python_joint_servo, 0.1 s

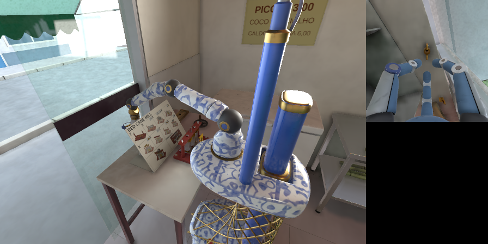R joints 12 68 19 55 -21 60 58, 677 -34 63, 0 0 -100, 63 -78 0, 26, tips 0 -21 146, 18 11 147, -18 10 147. Torso joints 591. Base. Camera -73 686 772, 41 -75 -53, -89 -46 -4
arm.servo_j([0.201, 1.181, 0.329, 0.965, -0.358, 1.043, 1.008])
arm.gripper.move(0.026)
arm.move_thumb(0.000, -0.021, 0.146)
arm.move_index(0.018, 0.011, 0.147)
arm.move_middle(-0.018, 0.010, 0.147)
torso.move(0.591)
base.move(0.000, 0.000, 0.000)

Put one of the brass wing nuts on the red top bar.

arm.servo_j([0.201, 1.185, 0.328, 0.963, -0.358, 1.040, 1.007])
arm.move_thumb(0.000, -0.022, 0.147)
